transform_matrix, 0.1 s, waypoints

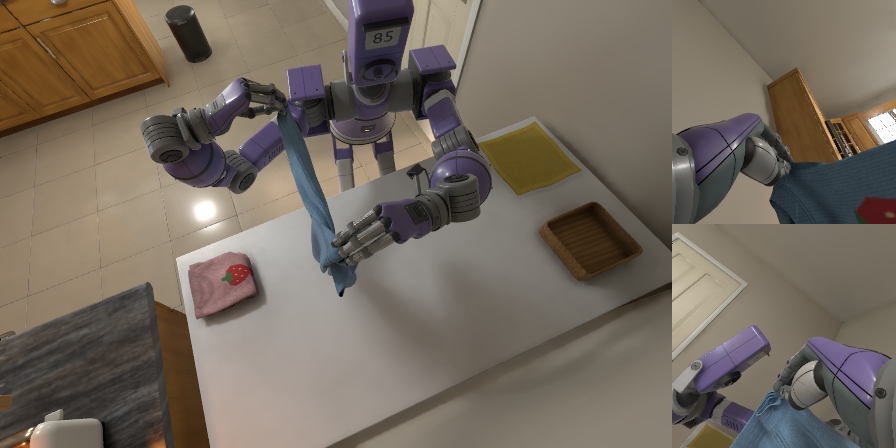R 346 -241 1366, -21 79 -58, -15 56 82, 0, tips 11 48 121, 23 49 123, 3 60 127, -13 51 122. L 675 -152 1366, 25 -91 -34, -33 26 -91, 0, tips 15 -47 121, 22 -54 125, 4 -53 124, -12 -50 122. Base. Camera 888 -149 1833, -47 -2 -88, 13 99 -9
right matrix: -0.966 -0.151 -0.210 0.346 -0.259 0.556 0.790 -0.241 -0.002 0.818 -0.576 1.366; gripper: 0.000; thumb: 0.011 0.048 0.121; index: 0.023 0.049 0.123; middle: 0.003 0.060 0.127; ring: -0.013 0.051 0.122
left matrix: -0.913 -0.327 0.245 0.675 -0.336 0.257 -0.906 -0.152 0.233 -0.909 -0.345 1.366; gripper: 0.000; thumb: 0.015 -0.047 0.121; index: 0.022 -0.054 0.125; middle: 0.004 -0.053 0.124; ring: -0.012 -0.050 0.122
base: 0.000 0.000 0.000

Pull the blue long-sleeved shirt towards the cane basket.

right matrix: -0.966 -0.158 -0.204 0.346 -0.258 0.561 0.787 -0.240 -0.010 0.813 -0.583 1.367; thumb: 0.019 0.074 0.106; index: 0.019 0.036 0.116; middle: 0.005 0.045 0.119; ring: -0.013 0.050 0.121
left matrix: -0.909 -0.335 0.247 0.674 -0.341 0.260 -0.903 -0.151 0.239 -0.906 -0.351 1.366; thumb: 0.019 -0.073 0.106; index: 0.019 -0.034 0.115; middle: 0.004 -0.047 0.120; ring: -0.012 -0.051 0.122
